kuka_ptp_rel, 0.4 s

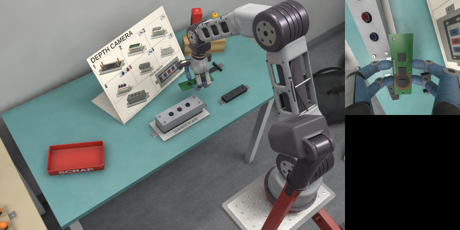R joints 1 26 106 0 47 11, 836 -7 102, 1 0 -100, 98 -20 1, 36, tips 18 -27 130, 18 25 130, -18 25 131, -18 -26 130. Torso joints 333. Camera 92 653 1150, 50 -36 -79, -59 -81 0

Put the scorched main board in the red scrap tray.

PTP_REL {A1 -10.41, A2 1.35, A3 -2.11, A4 -0.41, A5 0.69, A6 13.85}
GRIP(20.7)
